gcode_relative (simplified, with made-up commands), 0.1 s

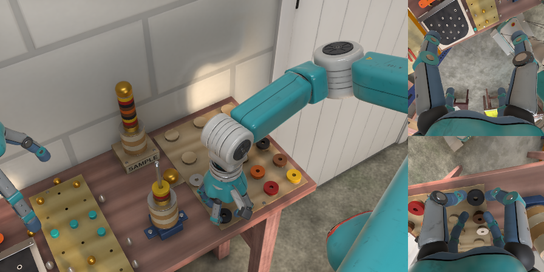R 397 -80 35, 1 0 -100, 97 25 1, 42, tips 0 -28 123, 27 0 122, 0 27 123, -27 0 123. L 508 249 374, 0 0 -100, 0 -100 0, 126, tips 0 73 123, 73 0 123, 0 -73 123, -73 0 123. Camera 109 336 819, 42 -52 -74, -79 -61 -2

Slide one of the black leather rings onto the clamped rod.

T1 G91 G1 X0.0 Y0.0 Z0.0 A0.0 B0.0 C0.0 S45.4
